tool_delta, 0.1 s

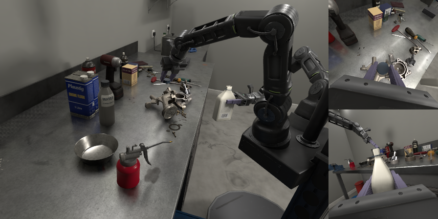R 418 521 1154, -95 -3 -30, -30 0 95, 53. L 42 363 1006, -19 82 54, 94 0 34, 38. Camera 1426, 4 47 88, 100 -8 0

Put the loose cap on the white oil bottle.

R501500500500500500491 L502559503491500512462
